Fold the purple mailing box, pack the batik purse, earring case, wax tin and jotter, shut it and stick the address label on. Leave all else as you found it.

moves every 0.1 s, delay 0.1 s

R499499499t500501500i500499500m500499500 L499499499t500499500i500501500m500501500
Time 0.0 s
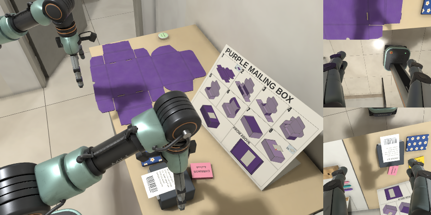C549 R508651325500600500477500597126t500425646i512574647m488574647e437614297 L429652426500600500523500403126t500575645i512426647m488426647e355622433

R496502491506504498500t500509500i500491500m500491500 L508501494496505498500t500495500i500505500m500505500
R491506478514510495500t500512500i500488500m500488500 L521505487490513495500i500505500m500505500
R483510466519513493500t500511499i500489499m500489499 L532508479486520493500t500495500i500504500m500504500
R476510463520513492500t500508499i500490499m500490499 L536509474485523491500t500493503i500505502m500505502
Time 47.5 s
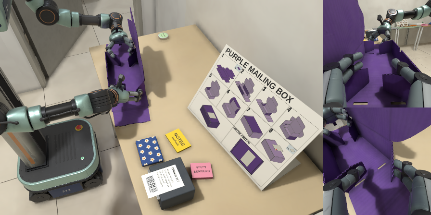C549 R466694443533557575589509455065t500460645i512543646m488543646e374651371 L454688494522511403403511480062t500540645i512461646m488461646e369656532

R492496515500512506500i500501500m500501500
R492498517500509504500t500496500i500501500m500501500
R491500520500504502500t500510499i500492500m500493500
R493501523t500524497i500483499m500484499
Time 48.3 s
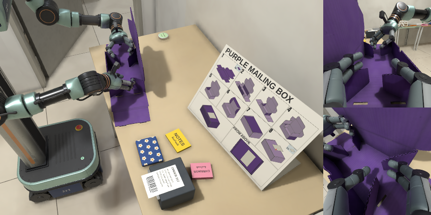C549 R462693459539559571582514444036t500477642i512530645m488529645e366659389 L454688494522511403403511480061t500540645i512461646m488461646e369656532

R512500519t500482504i500511502m500512502
R499501497t500484502i500515502m500512501 L501501500500500500500
Ri500514501
Ri500510500
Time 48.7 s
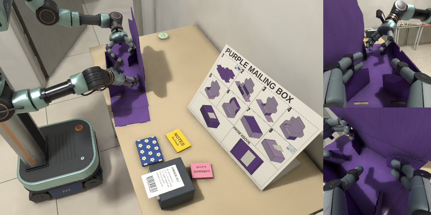C549 R463693460538559571582514444066t500459645i512543647m488540647e366660391 L455687494522512403403511480062t500540645i512461646m488461646e369657532

hold
L498502500
Ri500502499
R499497500i500500499 L497504499
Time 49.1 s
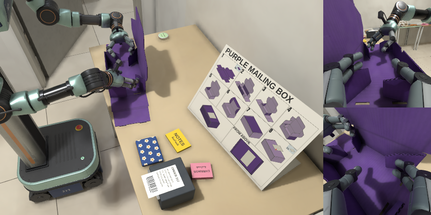C549 R463693460538559571582514444068t500458645i512546646m488541646e366660391 L455687495522512403403511480062t500540645i512461646m488460646e369656532

R498487499i500499500 L494510499498500501500
R497476495t500503500i500496500m500497500 L491515499
R497470482i500495500 L491516499
R500471470t500504500i500495500m500496500
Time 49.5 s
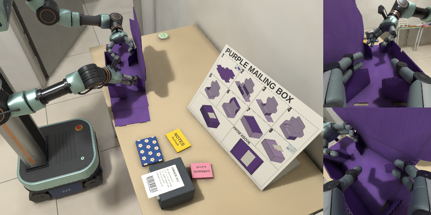C549 R462685457538559571582514444064t500460645i512543646m488539646e367657384 L454688494522510403403511479059t500537645i512461646m488460646e369656532

R505480465i500495500m500497500 L494515500499500501500
R508491466t500504500i500495500m500496500
R510497466i500495500
R510498468500498498500t500505500i500491500m500495500
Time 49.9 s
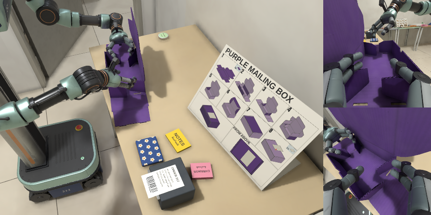C549 R464679443538559571582514445055t500464645i512537646m488535647e374644361 L455688494522511403403511480058t500536645i512461646m488461646e370656532

R508499474497488489500t500505500i500495500m500495500
R506501481493478479500t500505500i500495500m500495500
R505501483491473474500t500504500i500495500m500495500
R505501484491472474500t500504499
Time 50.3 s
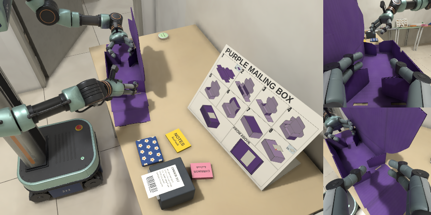C549 R467679432532556577595485472042t500470645i512530646m488529647e379633351 L455688494522511403403511480058t500536645i512461646m488461646e369656532

R506501485491471474500t500502500i500498500
R506501484491470473500t500507499i500495499m500495499
R505500484491470472500t500500501i500499500m500499500
R505500484491470473500m500501500
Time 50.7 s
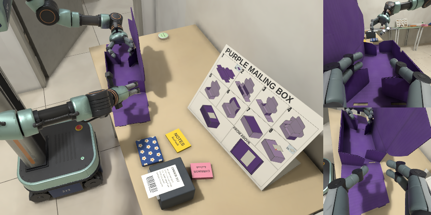C549 R468679426522555580587452509035t500474645i512526646m488526646e384630350 L455688494522511403403511480058t500536645i512461646m488461646e369656532

R505500485491470473500
R506501485491470473500
R505501484491470472500
R505500484491471473500
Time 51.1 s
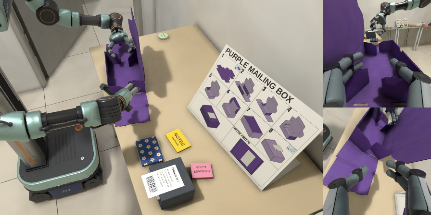C549 R470680419510559580551428547039t500472646i512527646m488528646e390631351 L455688494522511403403511480058t500536645i512461646m488461646e369656532

R505500484490470472500
R505501485490472474500
R504510487490481483500
R504520489488492493500
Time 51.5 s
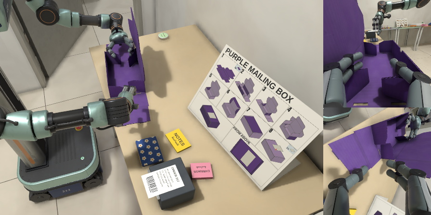C549 R472681412503568573504427568039t500472646i512527646m488528646e394631353 L455688494522511403403511480058t500536645i512461646m488461646e369656532

R503527492487499499500
R503526492488500501500
R502519494492500501500
hold
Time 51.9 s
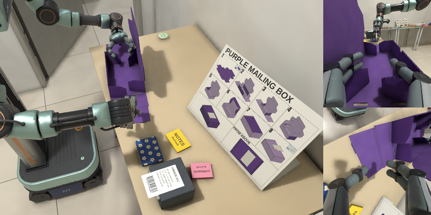C549 R473692408502578562503438578039t500472646i512527646m488528646e394636358 L455688494522511403403511480058t500536645i512461646m488461646e369656532

hold
hold
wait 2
R499499502
R499499503
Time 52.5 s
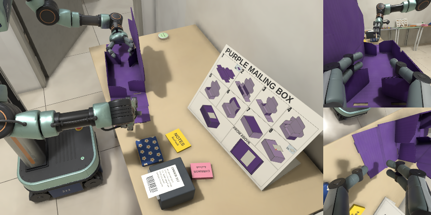C549 R473692408502578562503438578039t500472646i512527646m488528646e394636358 L455688494522511403403511480058t500536645i512461646m488461646e369656532

hold
hold
hold
R498505503491496495500
R496511505483492490500
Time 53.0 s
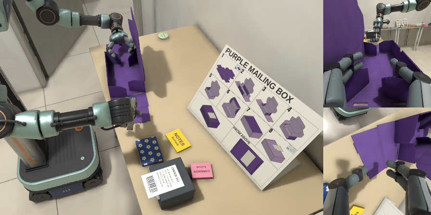C549 R472693409503581559500441581039t500472646i512527646m488528646e394637358 L455688494522511403403511480058t500536645i512461646m488461646e369656532

R495513506479489488500
R496513505480490488500
R498514504487493492500
R498513505
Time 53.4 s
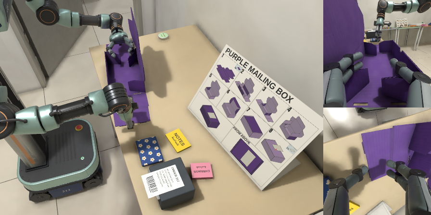C549 R471698410510592538482464592039t500472646i512527646m488528646e390643363 L455688494522511403403511480058t500536645i512461646m488461646e369656532

R499508508
R499503511
R498500512
R498499511
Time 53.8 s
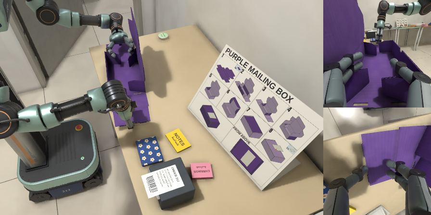C549 R470701413510592537481466592039t500472646i512527646m488528646e389646366 L455688494522511403403511480058t500536645i512461646m488461646e369656532

R498499508
Rt500502499
R499496505
R499491506t500505498
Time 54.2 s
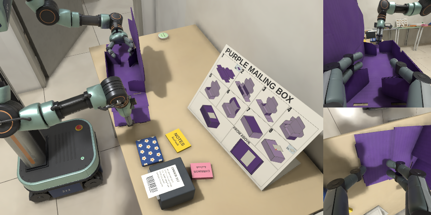C549 R470701415510593536481466592043t500467646i512527646m488528646e389647367 L455688494522511403403511480058t500536645i512461646m488461646e369656532

R499487507t500507498
R498485507t500509498
R498484509t500511498
R498482512t500512498
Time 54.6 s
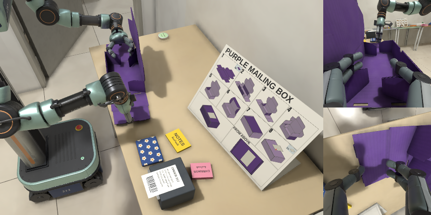C549 R469695416510593536481467592046t500465646i512527646m488528646e390645366 L455688494522511403403511480058t500536645i512461646m488460646e369656532

R497482516t500513498
R496483520t500514498
R495486523t500516498
R495490526
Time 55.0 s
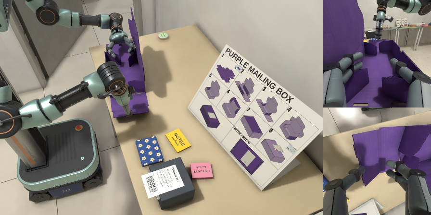C549 R469688420511593535481468593046t500465646i512527646m488528646e392646368 L455688494522511403403511480058t500536645i512461646m488460646e369656532

R494495529t500518497
R494500533t500517497
R493506533t500511498
R494508529t500501501
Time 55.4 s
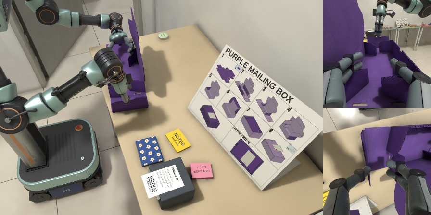C549 R467685430510593535480467592026t500484642i512527646m488528646e392653379 L454688494522511403403510479058t500536645i512461646m488461646e369656532

R494509526t500495503
R496510523t500490503
R497507515t500489502
R499503507
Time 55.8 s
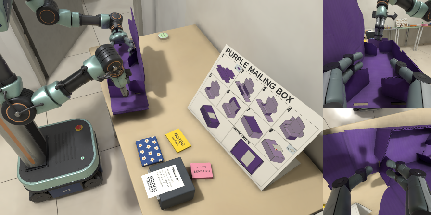C549 R464688440510593537481466592033t500478645i512527646m488528646e389658391 L455688494522511403403511480058t500536645i512461646m488461646e369656532

hold
Rt500498500
hold
hold
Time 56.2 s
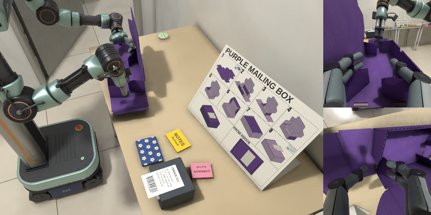C549 R464689441510593537481466592039t500471645i512527646m488528646e389658391 L455688494522511403403511480058t500536645i512461646m488461646e369656532

hold
R501500500
hold
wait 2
R502494490503501501500
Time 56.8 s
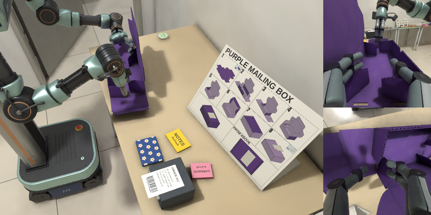C549 R464689441510593537481466592039t500471645i512527646m488528646e389658391 L455688494522511403403511480058t500536645i512461646m488461646e369656532

R504488479506501501500
R506484472507500501500
R507485471507501502500
R508493468509504506500
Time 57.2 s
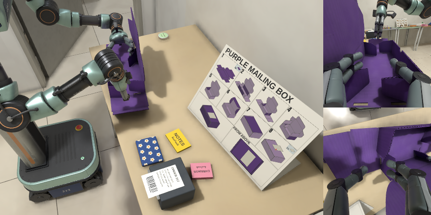C549 R466683431509589544482458589039t500471645i512527646m488528646e392649372 L455688494522511403403511480058t500536645i512461646m488461646e369656532

R511501462511508510500
R513505459511510511500
R512508461512510511500
R508519471515507507500
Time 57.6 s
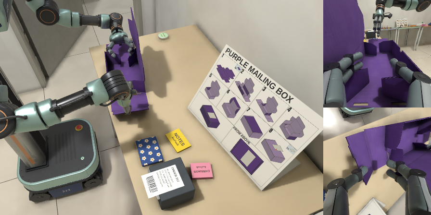C549 R471684415503582557500443582039t500471645i512527646m488528646e394635357 L455688494522511403403511480058t500536645i512461646m488461646e369656532

R504528484517503502500
R498522506513501499500
R495508522507500500500
R494495529497500500500
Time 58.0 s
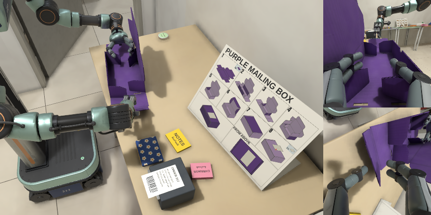C549 R471692415503570571503429570039t500471645i512527646m488528646e392638359 L455688494522511403403511480058t500536645i512461646m488461646e369656532

R496489527490500500500
R496487524489500500500
R496488525493500501500
R496491525
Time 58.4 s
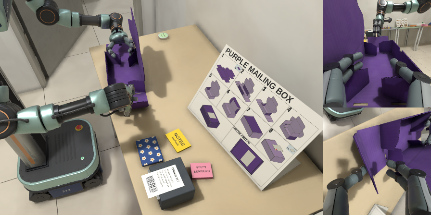C549 R469688425503578562504438578040t500471645i512527646m488528646e392642363 L455688494522511403403511480058t500536645i512461646m488461646e369656532

R496495524499500500500
R496499523
R496502523
R496505521
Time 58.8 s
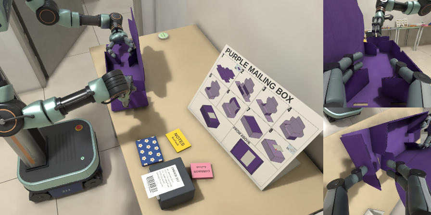C549 R467687434503579561504438579041t500470645i512527646m488528646e392648370 L455688494522511403403511480058t500536645i512461646m488461646e369656532

R497505515t500502500
R502495494
R507484471
R510483453
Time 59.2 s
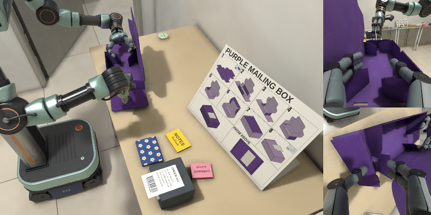C549 R468684429503579561504439579039t500471645i512527646m488528646e392646367 L455688494522511403403511480058t500536645i512461646m488461646e369656532

R511489450500502502500t500497500i500505500m500505500
R508497464500516514500t500487500i500514500m500513500
R503502485501530526500
R500504496501538533500t500491500
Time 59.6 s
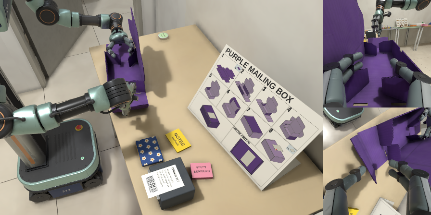C549 R470683417501579562531441575059t500461646i512538647m488537646e394635357 L455688494522511403403511479058t500536645i512461646m488461646e369656532

R500504498500539534500
R500505496500540535500
R500506496500540535500
R500506496501540535500
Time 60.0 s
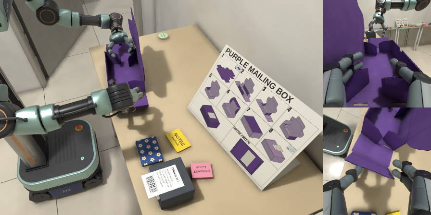C549 R470685415497578563587471539065t500458645i512541646m488540646e395636358 L455688494522511403403511480058t500536645i512461646m488461646e369656532

R500505497500539534500t500496500i500504500m500504500
R500503500499538534500t500493500i500507500m500507500
R500502504498537536500
R499502507498537537500
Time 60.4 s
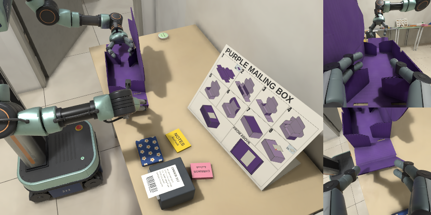C549 R470687415493576565595525481077t500452646i512547646m488546646e396638360 L455688494522511403403511480058t500536645i512461646m488461646e369656532

R499503507497537538500
R499503506497536537500
R500502506497536537500
R500502506497537537500
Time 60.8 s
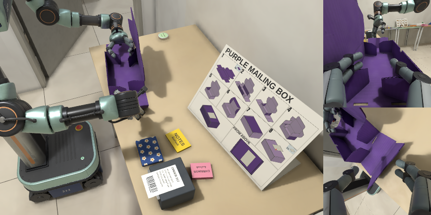C549 R469687417488573567557560444079t500451645i512548646m488547646e399640364 L455688494522511403403511480058t500536645i512461646m488461646e369656532

R499502506497535535500
R499501504498522522500
R500500502499508508500
hold
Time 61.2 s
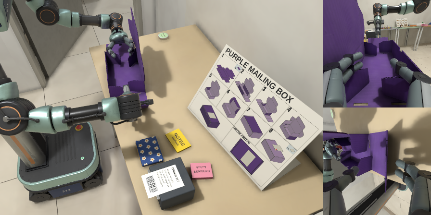C549 R469688418486571569514571431079t500451645i512548646m488547646e399641366 L455688494522511403403511480058t500536645i512461646m488461646e369656532

R500500501500500500500
R500501502500501499500t500505500i500495500m500495500
R499507503498505494500t500513500i500488500m500488500
R498512505496509488500i500488500m500488500
R496516506496511485500t500511500i500488500m500488500
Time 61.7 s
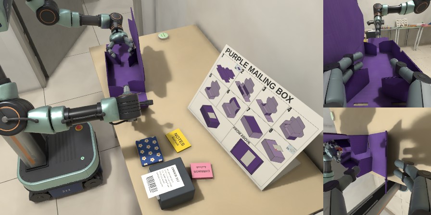C549 R469690419493573568514569429063t500460646i512540646m488540646e394641362 L455688494522511403403511480058t500537645i512461646m488461646e369656532

R496516507496511484500t500512500i500488500m500488500
R496516507496512484500t500501500i500499500m500499500
R496516507496512484500t500506499i500496500m500496500
R496517507496512484500t500504500i500497500m500497500
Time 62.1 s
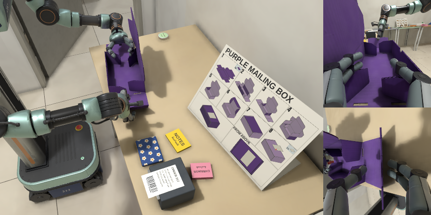C549 R468698421524575562517560421045t500469645i512531646m488531646e381640358 L455688494522511403403511480058t500536645i512461646m488461646e369656532

R497515507496511485500t500505500i500495500m500495500
R498510505497507490500t500503500i500495500m500496500
Rt500507498i500495499m500499500
Rt500512497i500491498m500497500
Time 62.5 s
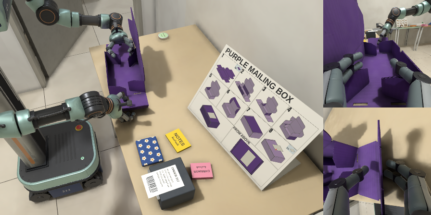C549 R468701423541573555517554417031t500474645i512526646m488520645e373642359 L454688494522511403403511480058t500536645i512461646m488461646e370656532

Rt500516495i500488497m500493499
Rt500514495i500488497m500493499
Rt500511497i500490498m500493499
Rt500507498i500493498m500494499
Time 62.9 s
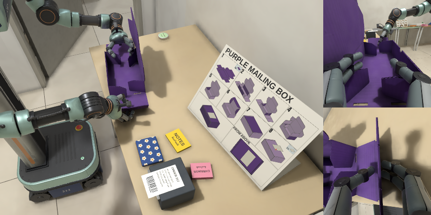C549 R467702423540573555517554417004t500491640i512513643m488512643e373643359 L455688494522511403403511480058t500536645i512461646m488461646e369656532

Rt500505499i500494499m500494499
Rt500505499i500494499m500494499
Rm500494499
Rt500506498i500493498m500493498
Rt500507498m500492498
hold
Rt500508497i500492498m500492497
